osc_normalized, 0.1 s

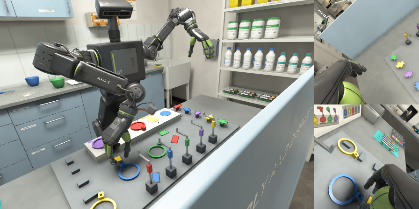R 521 -317 45, 1 1 -100, 3 -100 -1, 16, tips 15 26 124, 15 69 125, 7 44 74, -10 40 66, -21 39 60. L 414 258 300, 0 0 -100, -100 0 0, 96, tips 15 12 123, 21 -106 124, 4 -106 125, -13 -107 122, -28 -104 102. Base. Camera 961 -511 423, -70 59 -39, 66 75 -6

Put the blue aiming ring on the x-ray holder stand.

[0.003, 0.000, -0.032, 0.000, 0.000, 0.000, 0.68, 0.000, 0.000, 0.000, 0.000, 0.000, 0.000, 0.000, 0.000, 0.000, 0.000, 0.000, 0.000, 0.000, 0.000, 0.000, 0.000, 0.000, 0.000, 0.000, 0.000, 0.000, -1.00, 0.000, 0.000, 0.000, 0.000, 0.000, 0.000, 0.000, 0.000, 0.000, 0.000, 0.000, 0.000, 0.000, 0.000, 0.000, 0.000, 0.000, 0.000]
